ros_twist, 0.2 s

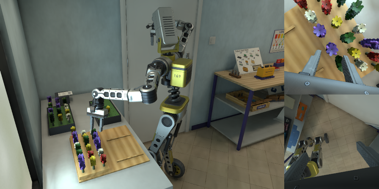R 297 -358 475, 0 0 -100, 0 -100 0, 110. L 233 604 155, -2 26 -97, 100 10 0, 48. Base. Camera -467 1410 839, 41 -81 -41, -89 -45 0

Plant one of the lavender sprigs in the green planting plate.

right_twist: {linear: {x: 0.000, y: 0.000, z: 0.000}, angular: {x: 0.00, y: 0.00, z: 0.00}}
right_gripper: {position: 0.110}
left_twist: {linear: {x: -0.004, y: 0.034, z: -0.127}, angular: {x: 0.00, y: 0.00, z: 0.00}}
left_gripper: {position: 0.048}
cmd_vel: {linear: {x: 0.000, y: 0.000}, angular: {z: 0.00}}
